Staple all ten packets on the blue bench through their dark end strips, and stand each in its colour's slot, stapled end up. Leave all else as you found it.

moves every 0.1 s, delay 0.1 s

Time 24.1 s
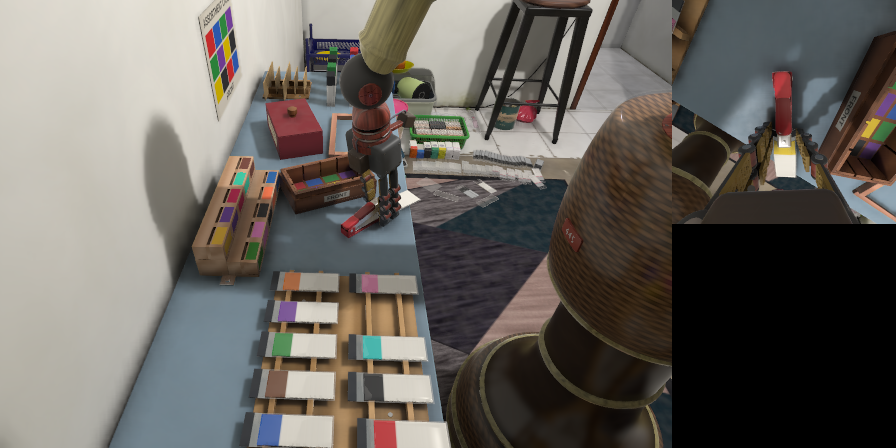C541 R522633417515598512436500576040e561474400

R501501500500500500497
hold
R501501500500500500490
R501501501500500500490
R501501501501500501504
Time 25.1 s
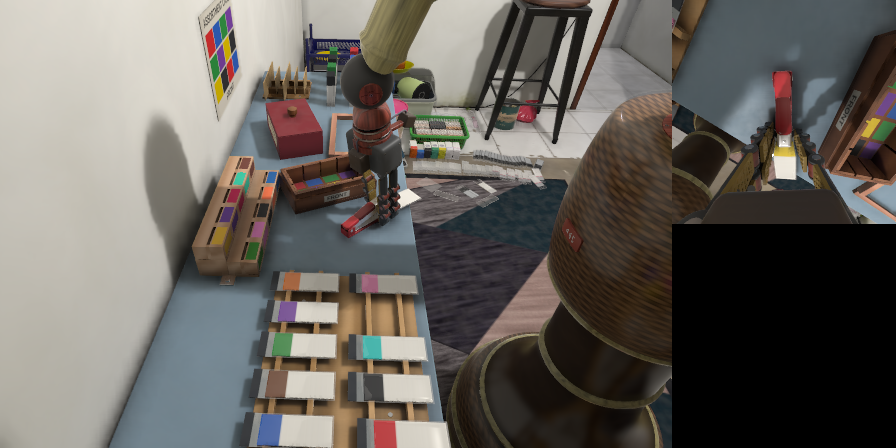C541 R523633417515598512436500577035e561474400

hold
R507498504500500500497
R513493510500500501500
R517484514497501504500
R518475515494503508500
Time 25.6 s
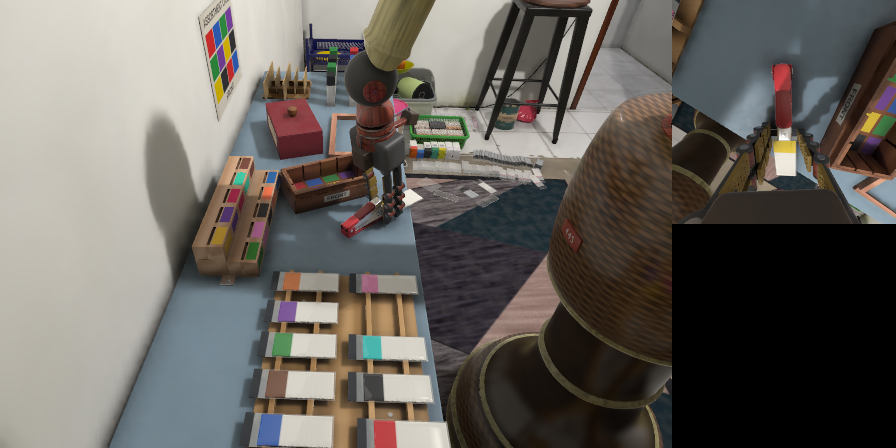C541 R525632419514598512436500577041e562472401

R512464510493505512500
R503458502494507515500
R488461492498508517500
R476470484501509517500
R468479479501509516500
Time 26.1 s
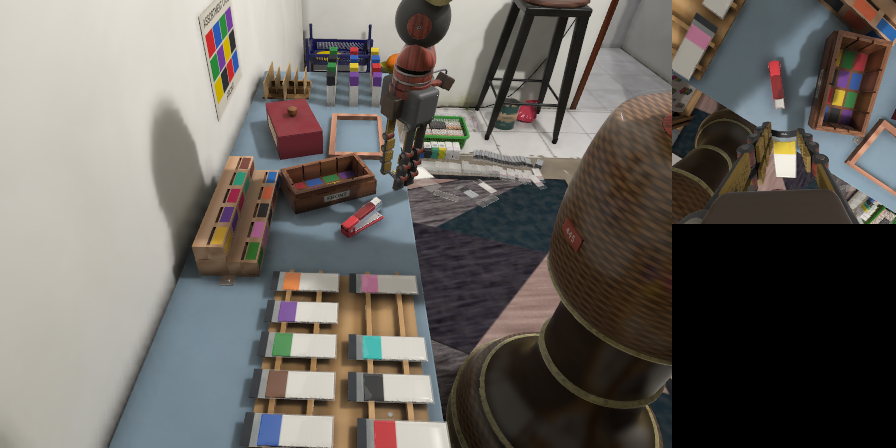C541 R528614422491600503444492583039e581453405

R465485479500509516500
R464488480500509517500
R465488481499508518500e499498487
R467489480497508518500e498501489
R468489479496508519500e496503489
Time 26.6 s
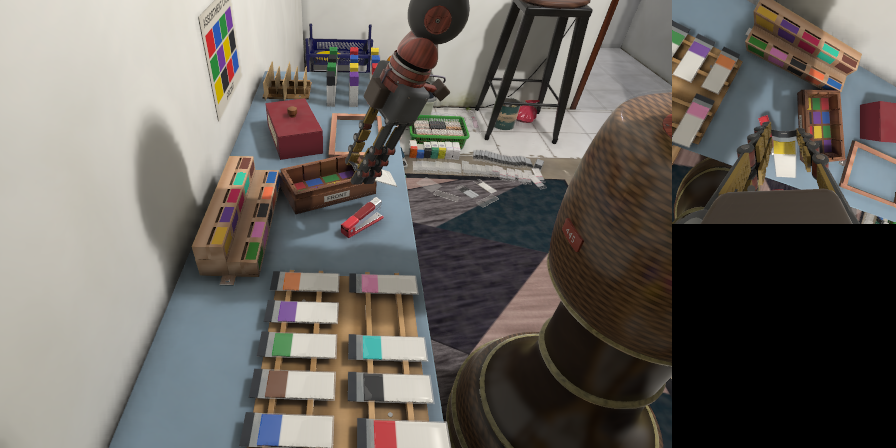C541 R509604412462592508463477590039e584449397

R468490479495507519500
R467490481494506518500
R467491482493505518500
R468491482492504518500
R468491482491503518500
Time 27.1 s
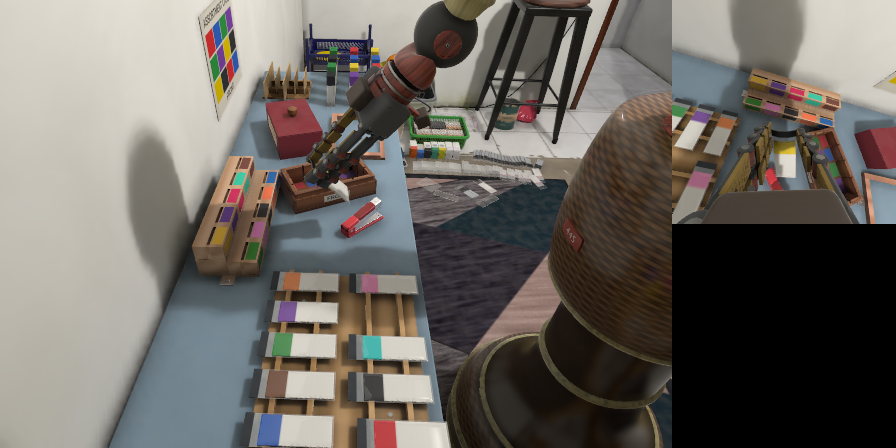C541 R492598402435576507483477596039e582453392

R467491482490502518500
R467491482490501518500
R465491481491502518500
R464491481492503518500
R463491480492503518500
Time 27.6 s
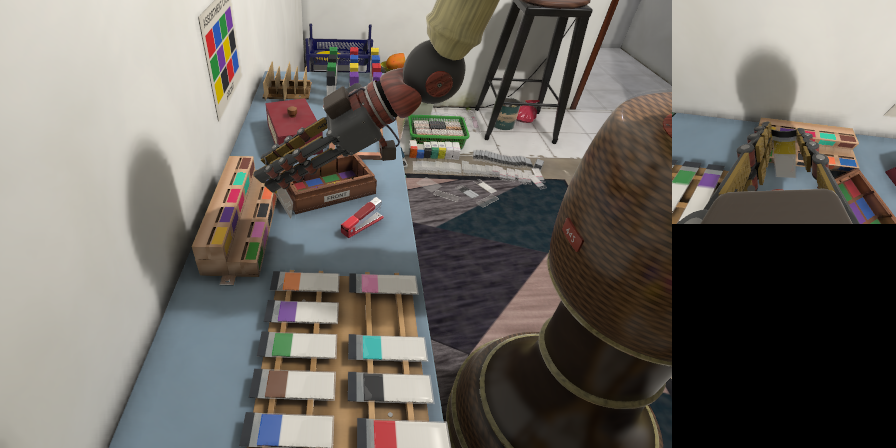C541 R474593392415552501494489599039e574462389

R462493480493504518500
R463495482494505516500
R470501488496504511500
R479506495
R490506500
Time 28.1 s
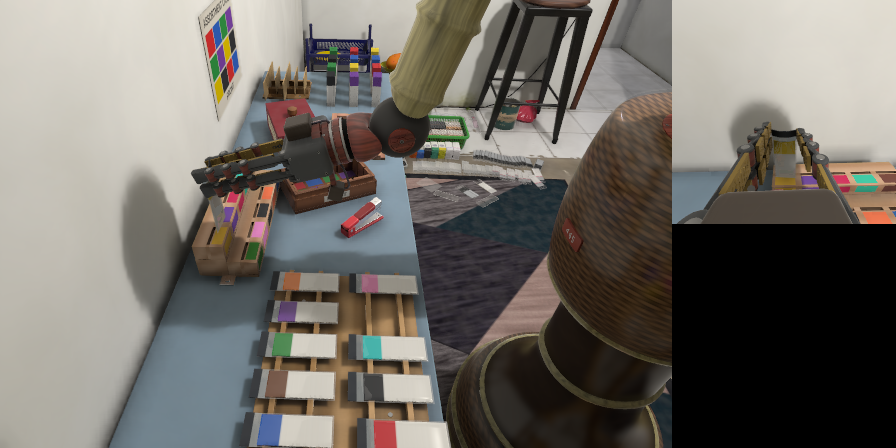C541 R454589383404527503503500600039e564476382

hold
hold
R501501500
R500502500
R499505501
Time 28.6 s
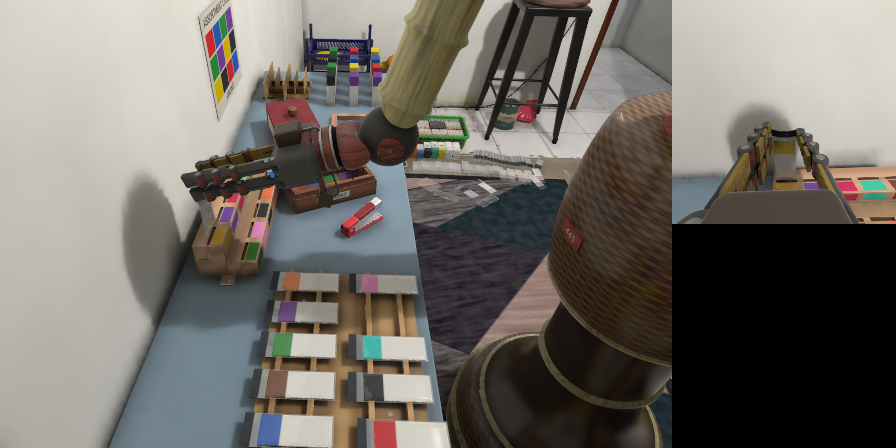C541 R452591383403525503503500600039e562479382

R499508502
R500508502
R500506501
R501504501
R501504501
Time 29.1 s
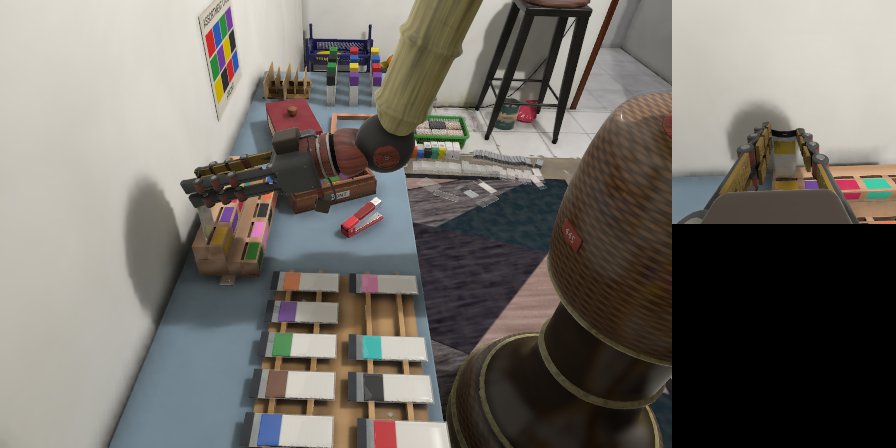C541 R451594383403525503503500600039e560481382

R501504501
R501505501
R501507501
R501510501
R501512501
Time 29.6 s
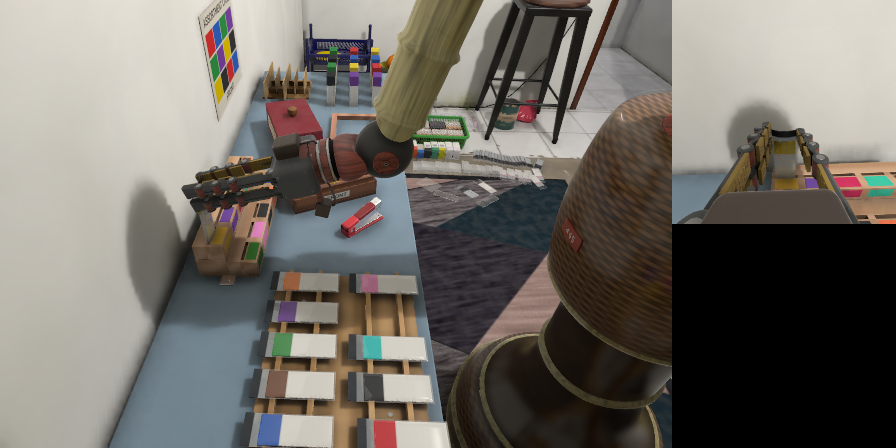C541 R451596383403526503503500600039e559484382

R502513501
R502511500
R501508500
R501505501
hold
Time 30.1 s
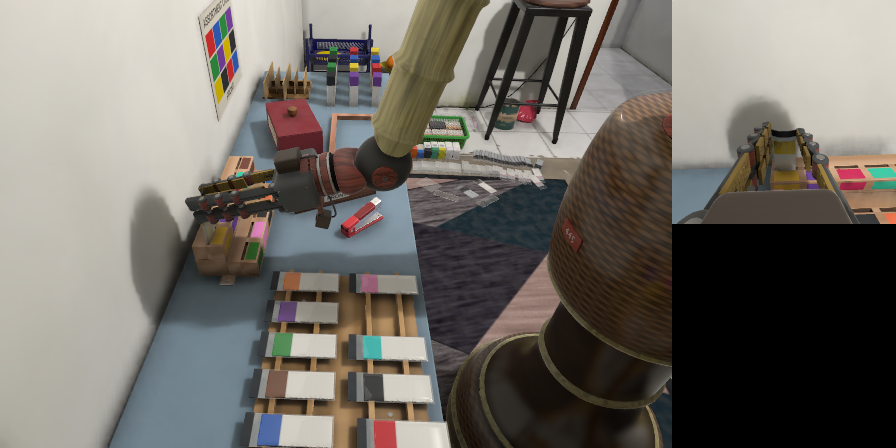C541 R451602383403525503503500600039e557488382

hold
hold
hold
hold
R502499502
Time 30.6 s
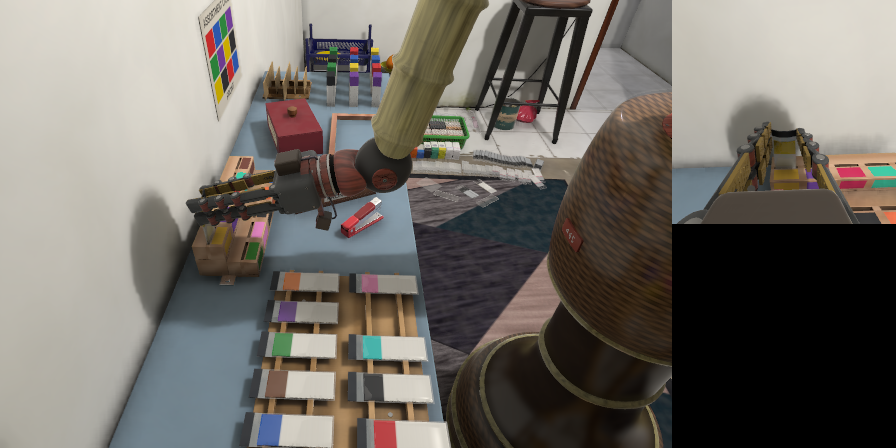C541 R451602383403526503503500600039e557489382

hold
hold
hold
R500501501500500500505
hold
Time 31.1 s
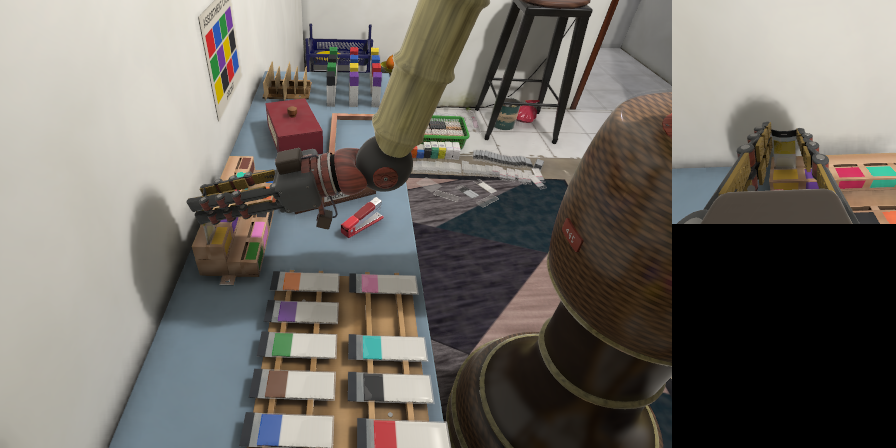C541 R451602383403526503503500600039e557488382

hold
hold
hold
hold
hold
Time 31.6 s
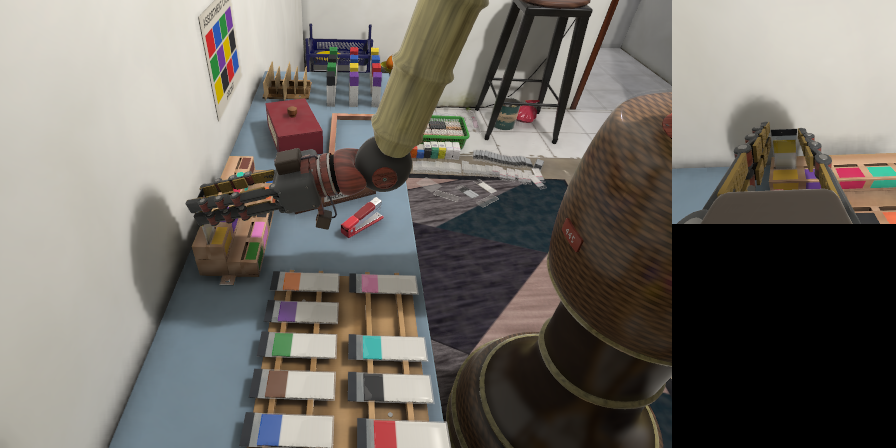C541 R451602383403526503503500600044e557488382

hold
R509497501
R517494500500500499500
R523495495499500493500
R523498491499499487503
R519503488499498483500
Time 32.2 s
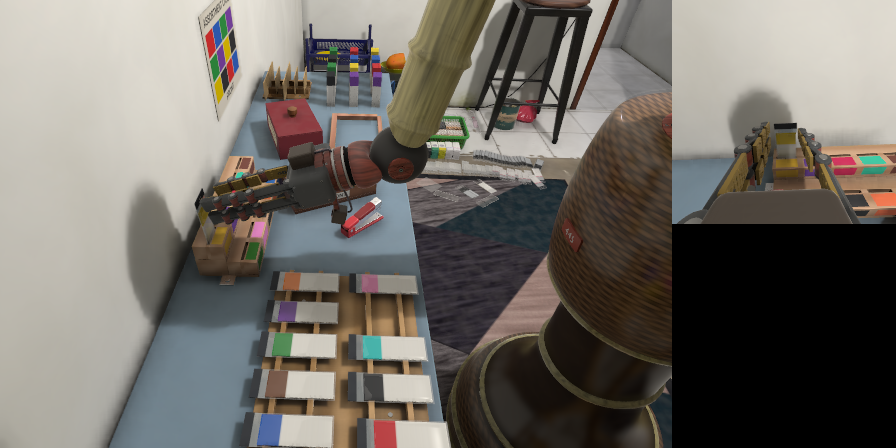C541 R458601382405532503503500600044e560483382

R513507488499498481500
R509509488498498481500
R509508488497498480500
R510508487497498480500
R509507487498498480500
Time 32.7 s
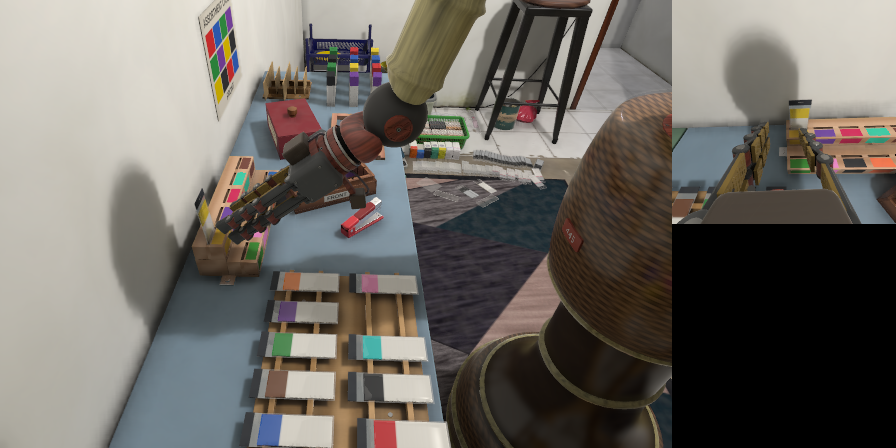C541 R464604375422562498500503600047e566470379

R509508488498498480500
R508508488499499481500
R509509489500500480500
R508509486500500480500
R508509486500501480500
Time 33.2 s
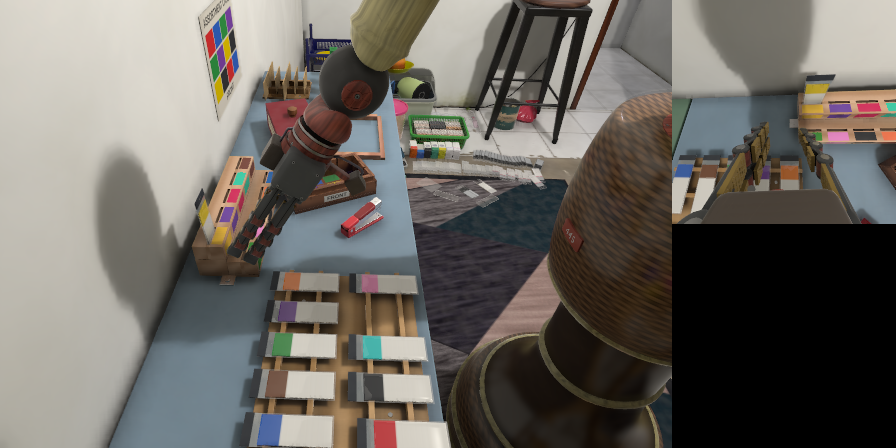C541 R468609368449586495500505600047e565465377

R509510486501501481500
R509509486501501481500
R508510486501501481500
R508510486502500481500
R508512487502500480500
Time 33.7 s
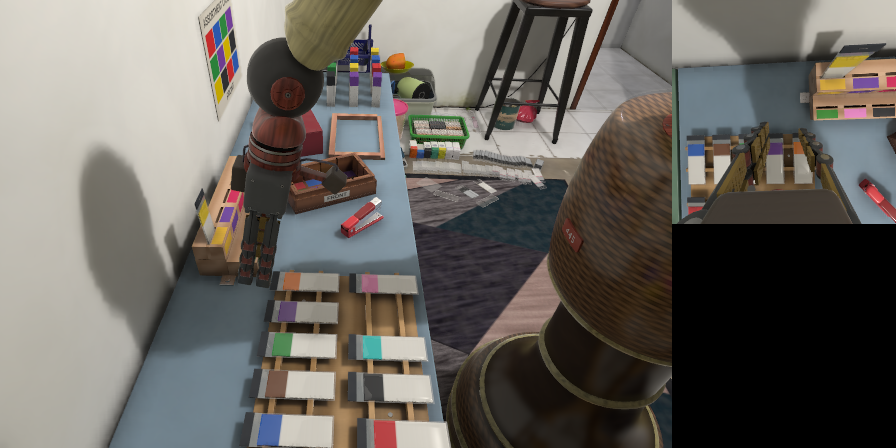C541 R472614360482598498503503600047e558470372

R508514487502500480500
R508517487501500482500
R507519491500500488500
R504518497499500494500
R502511501
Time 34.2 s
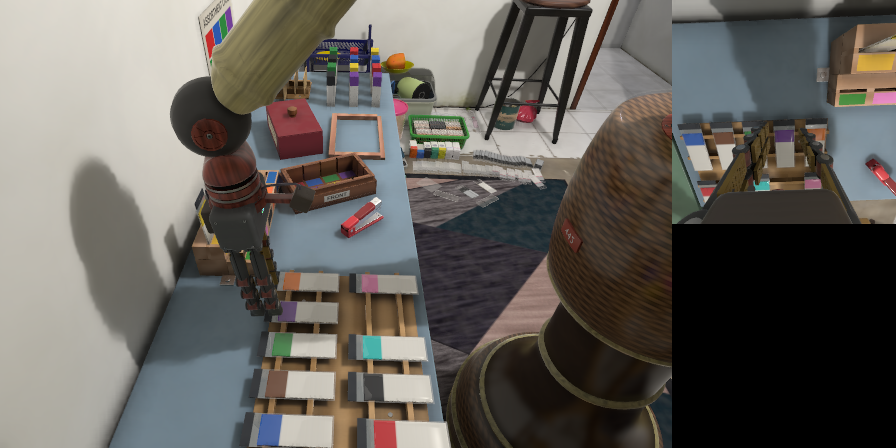C541 R475622353511599500503500600047e548485367

hold
hold
R502500500
R501501500
R501505501
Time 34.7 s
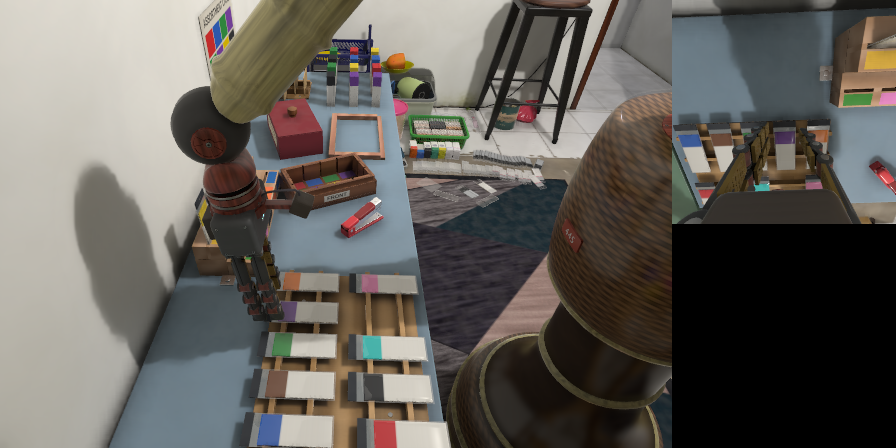C541 R475624353512599499503500600047e547488368

R501509502
R502512502
R502513501
R501511501
R500508501
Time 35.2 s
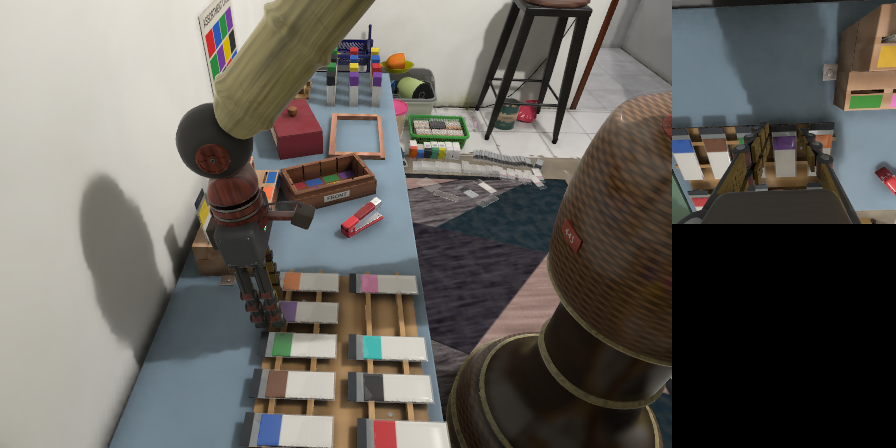C541 R476629354512599499503500600047e545491367

R500504501
hold
hold
R502501501500500500492
hold
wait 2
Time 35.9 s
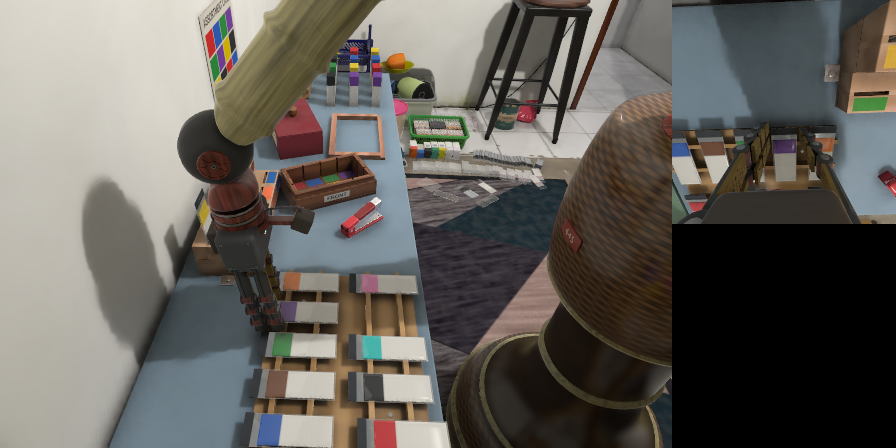C541 R475631354512599499503500600047e545493367

hold
R501501501
hold
hold
R501493502
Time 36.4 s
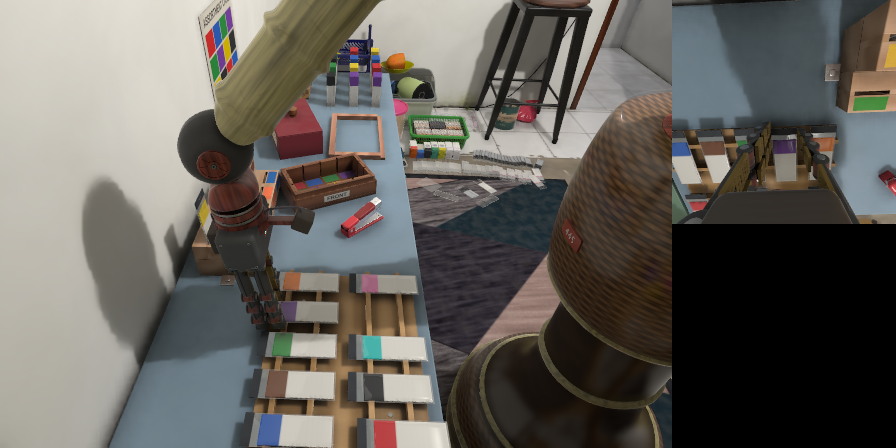C541 R476631354512599499503500600040e545493367

R503486504
R511480514500496501497
R522480526500492501496
R529485536500490500508
R532492541500488500500
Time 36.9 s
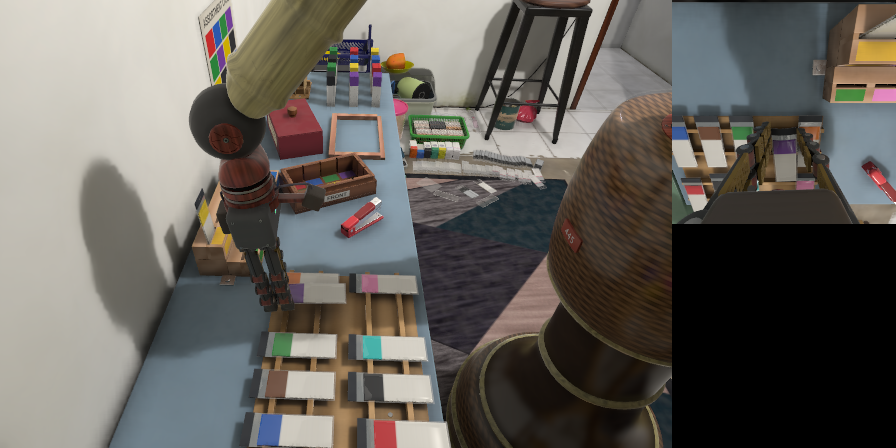C541 R480624359511599500498500600040e549483371

R532497542500487500500
R532497542500488500500
R533496541500488500500
R533496542500488501500
R533496542500488501500
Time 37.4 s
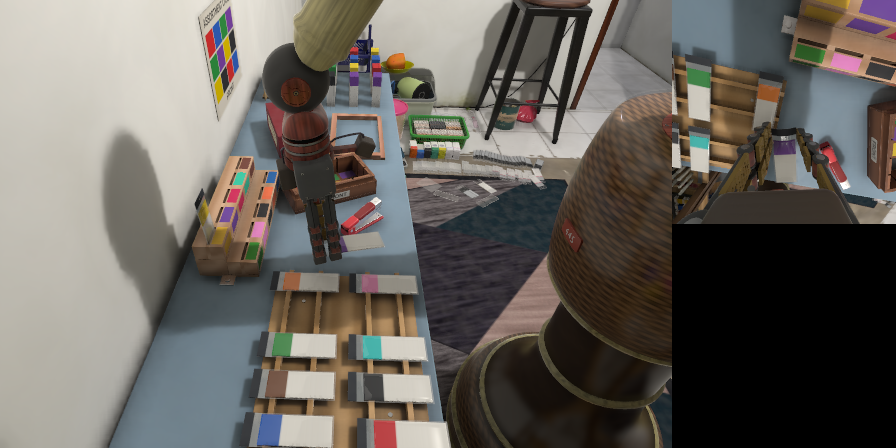C541 R497621381510600502476501597039e557471382

R533496542500488500500
R532496541500488500500
R533496542500488500500
R533496542501488500500
R533497541501488500500
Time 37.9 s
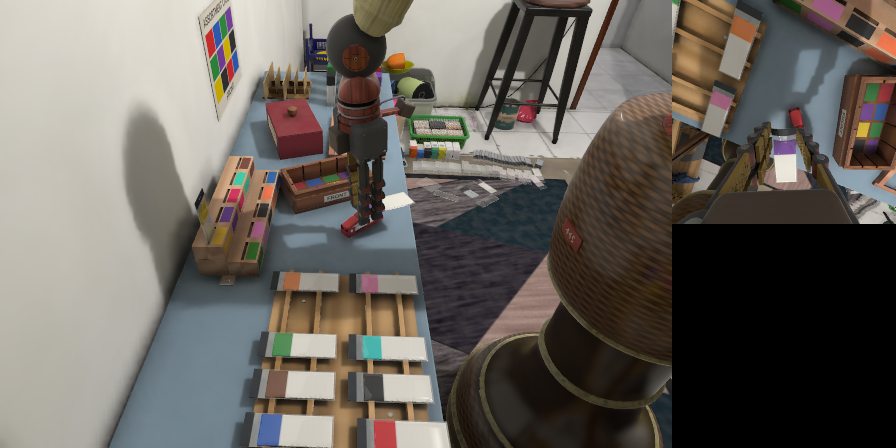C541 R514618403507600503455501589039e566462394

R531500540500488501500
R529506537500489501500
R520520526500492500500
R510531513501495499500
R502531504
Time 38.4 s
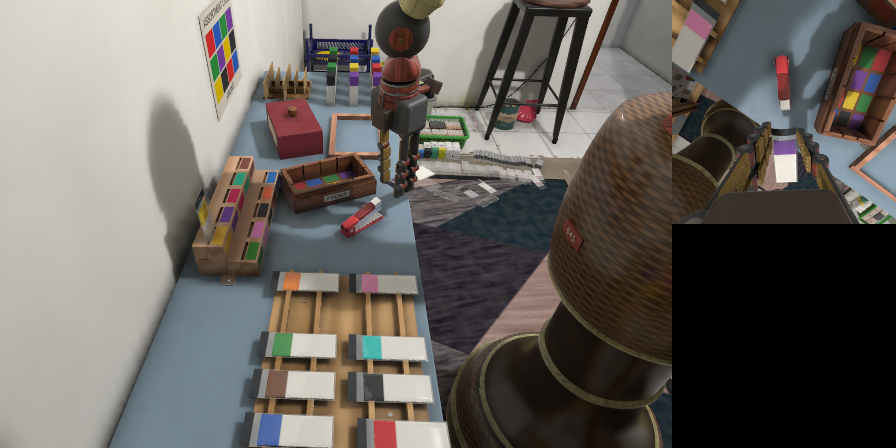C541 R530620422505600503438501578039e573460406

R500523499501500500500
R500511499
hold
hold
hold
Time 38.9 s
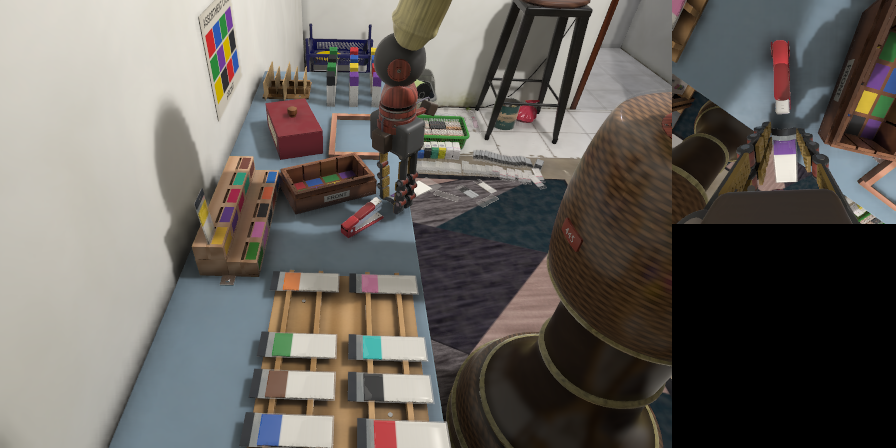C541 R530630423506600504436500577039e568467408

R500501499
hold
R500501499
R500501498
hold
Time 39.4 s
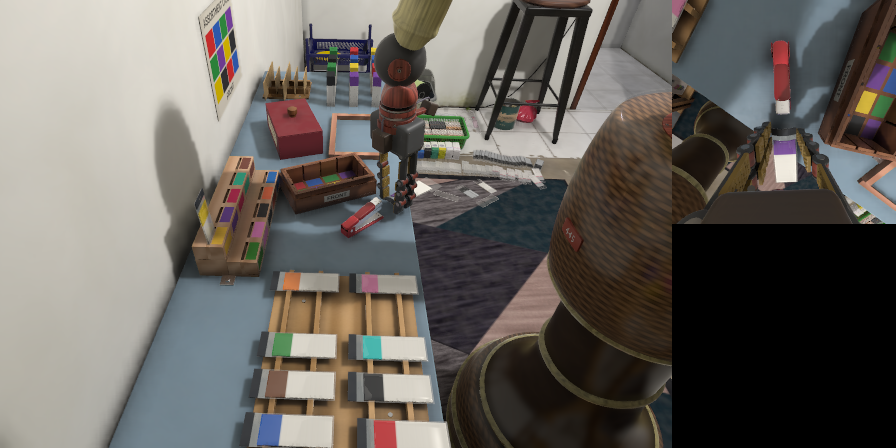C541 R530630423506600504436500577039e568467408

hold
hold
R497501497
R492502493
R488503490
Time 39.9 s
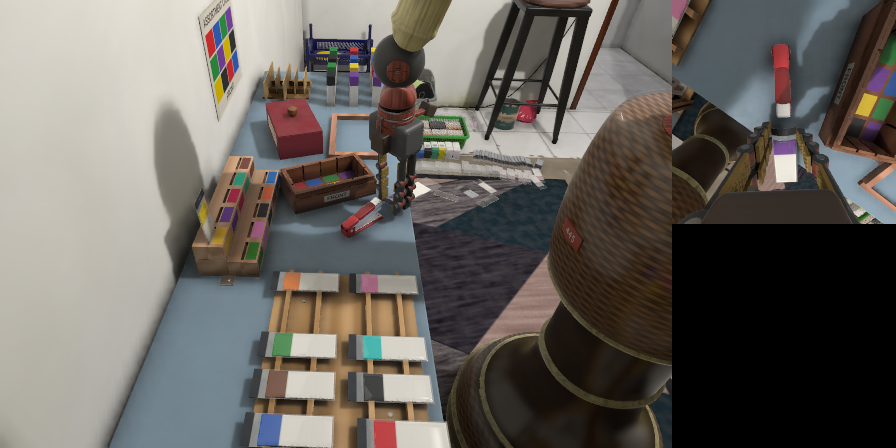C541 R529631422506600504436500577039e567467407

R487504489
R489505490
R492505493500500501508
R497503496
R501502499
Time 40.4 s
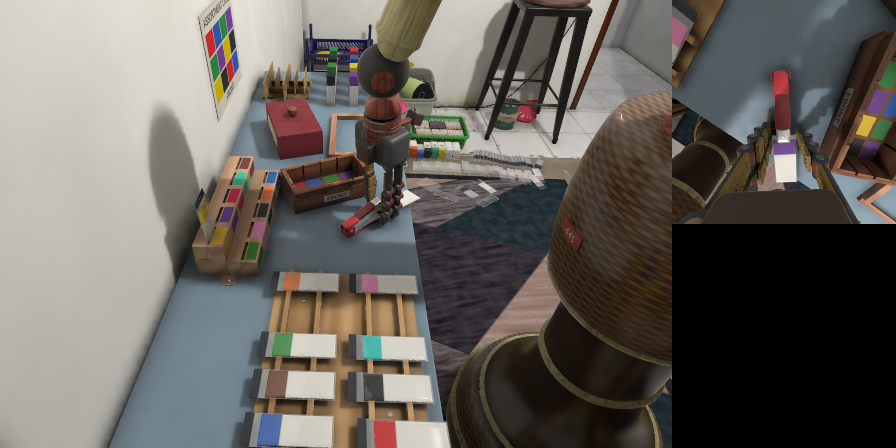C541 R523633417505600505437500577039e564470404

hold
hold
hold
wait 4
R501500501
hold
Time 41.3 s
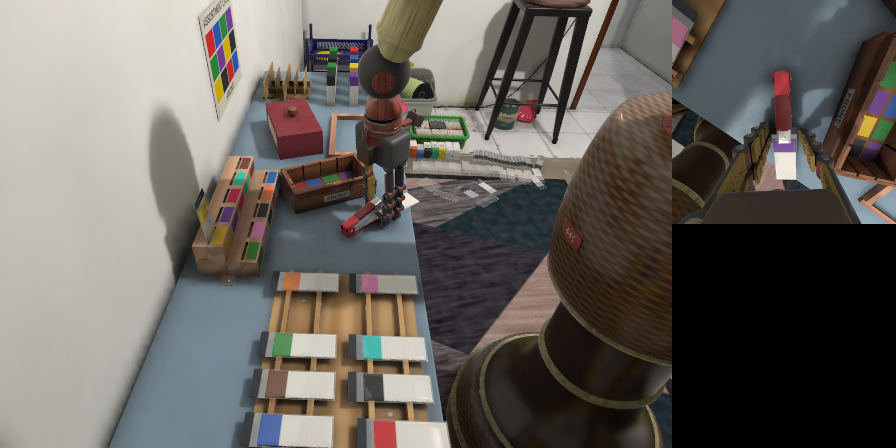C541 R523633417505600504436500577047e564470404

hold
hold
R500490499499500501500
R499479497497500503462
R497471497497500504500
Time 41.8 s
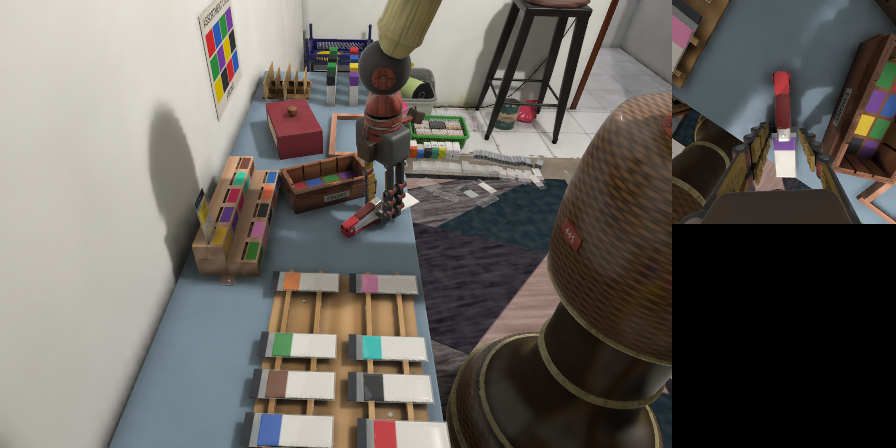C541 R522630417504600503436500577047e564469404

R498472497497500503500
R498483498498500502500
R499495499
hold
R500501500500500500473
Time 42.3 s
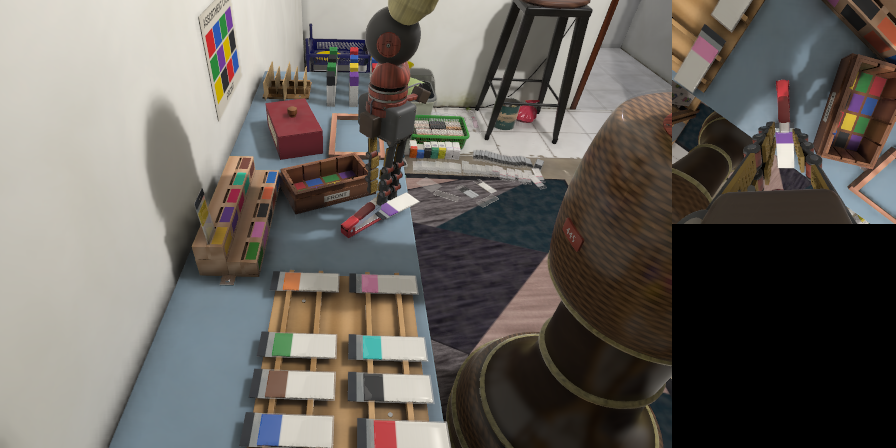C541 R521620416500600500436500577023e571461404

hold
hold
hold
R501501500
R502505501
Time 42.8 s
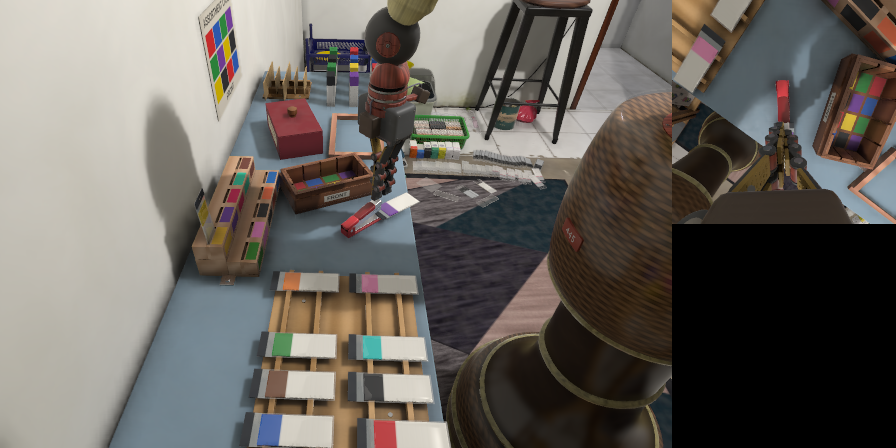C541 R521621416500600500436500577000e571461404

R504510502
R505513503
R504514503
R505516501
R505517500
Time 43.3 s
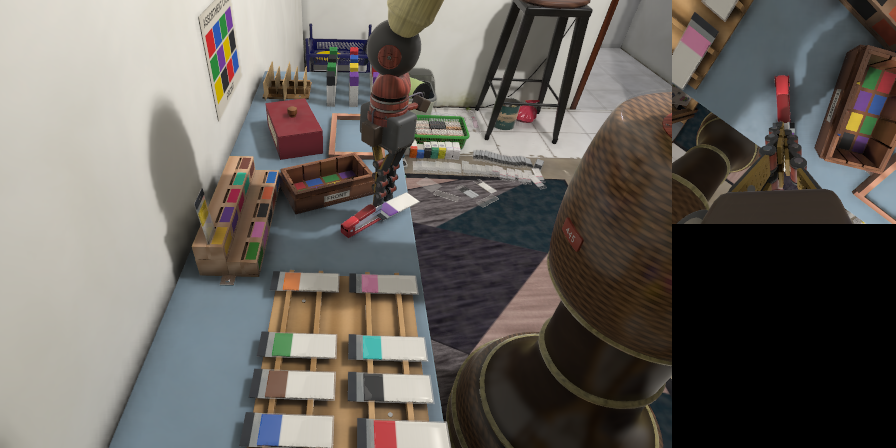C541 R523626417500600500436500577000e569464405

R505518500
R507522499
R506520499
R506519499
hold
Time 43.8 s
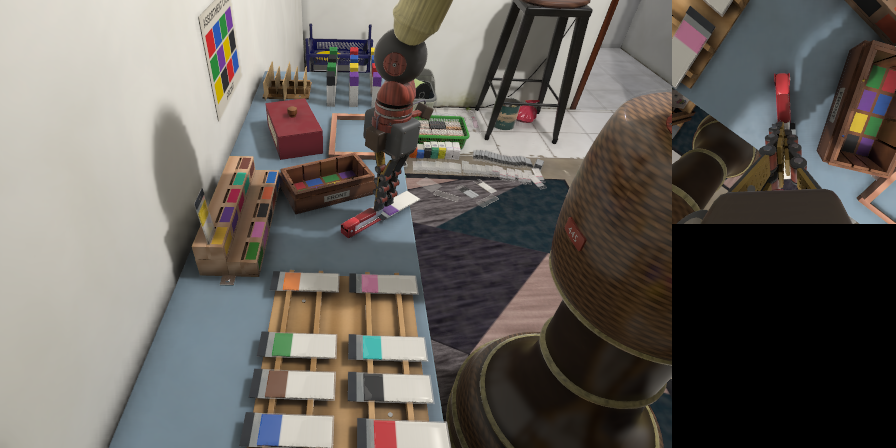C541 R523628417497600499436499577000e568466406

hold
R503508499
R501497499
R498487498
R497481496501500499538
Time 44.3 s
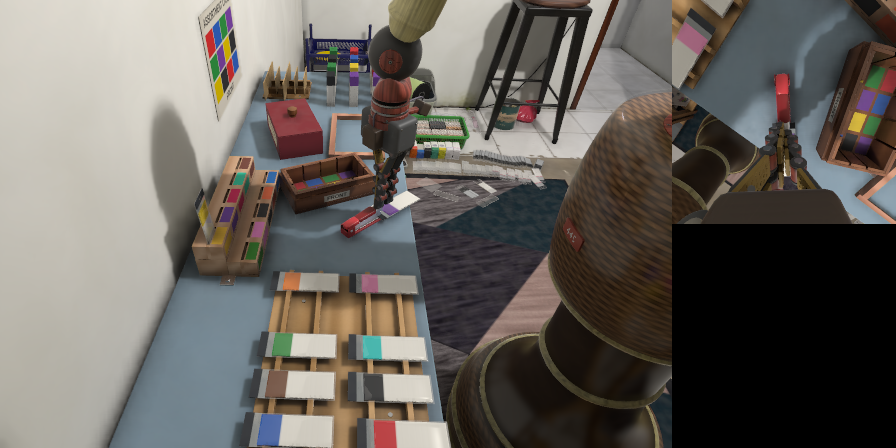C541 R523626417500600500437500577000e568465405

R499481497503500495500
R501486499506500492540
R501494501506500494540
R500498501503500498540
R501500500500500499538
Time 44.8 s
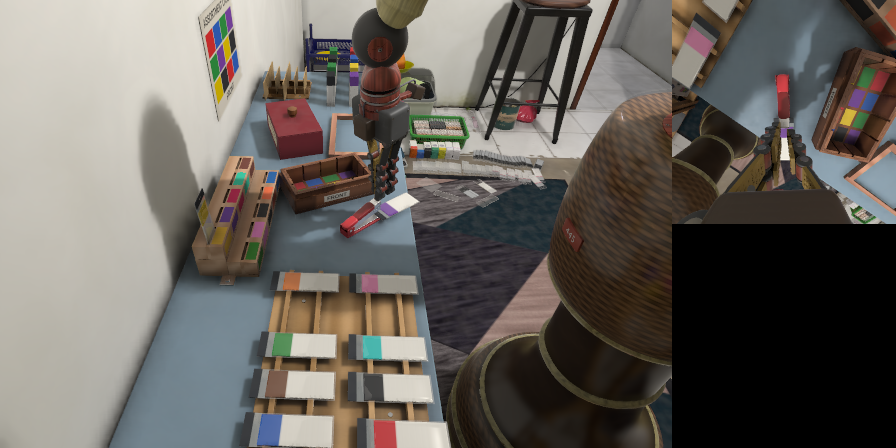C541 R522620416508599507437500577013e569462401

hold
hold
hold
R501501500
Re496497500
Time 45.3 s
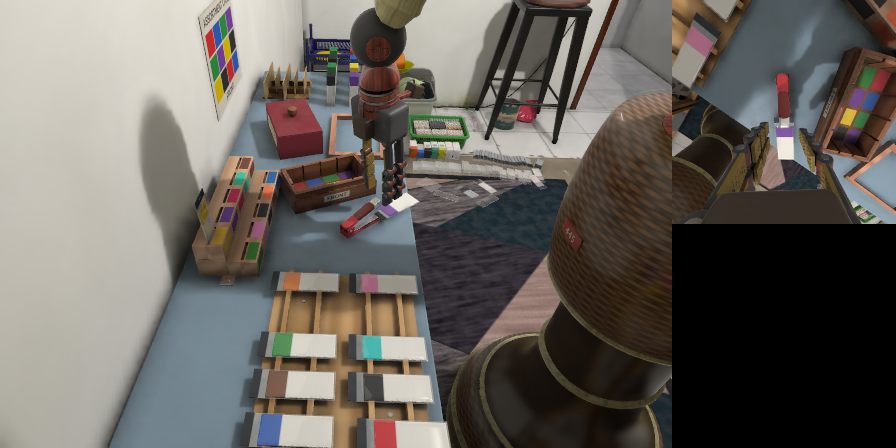C541 R522619417509599506437501577047e569462401

hold
hold
R501505500501500500500
R501511500502499498500
R502519500503499496500
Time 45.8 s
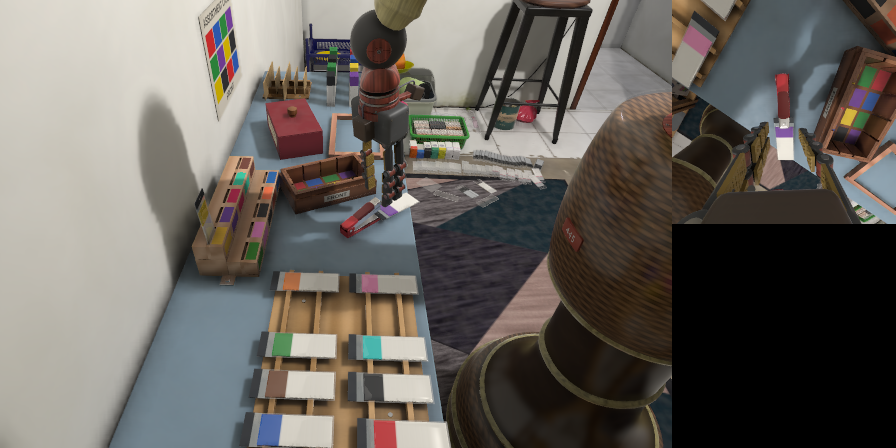C541 R522621417509599507436500577047e568462401

R501524500504500496500
R501524500504500497500
R501519500
R501513500
R502510500500500500500
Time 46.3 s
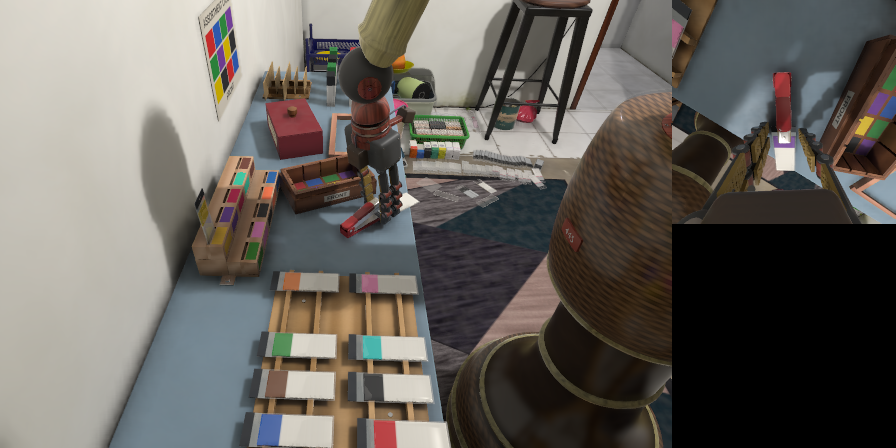C541 R522631417515598512436500577047e561471399

hold
hold
hold
R501501500500500500492
hold
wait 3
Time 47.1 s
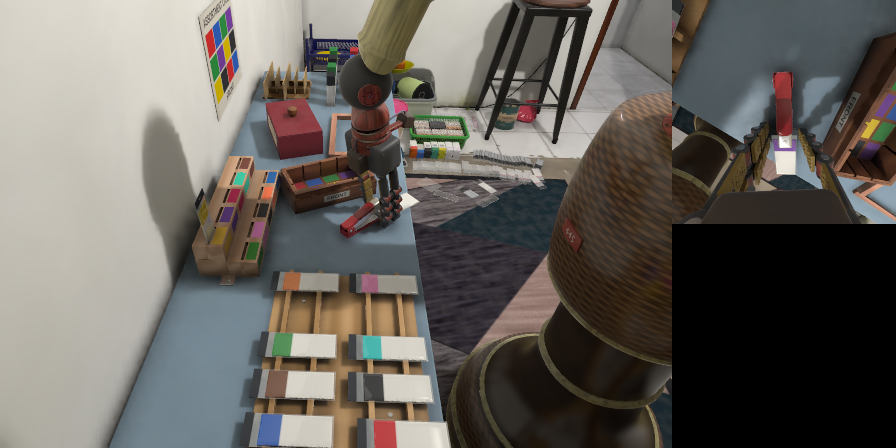C541 R522633416515598512436500577047e559473400

hold
R501501500500500500497
hold
hold
R507497505
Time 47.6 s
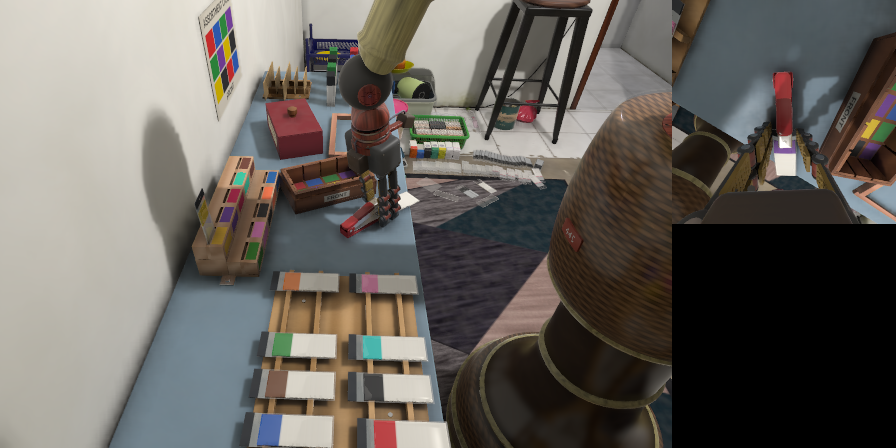C541 R522633416515598512436500577038e559473400

R513493511499500501500
R518484515497502504500
R519475515495503508500
R512464509493505513500
R502458502494507515500
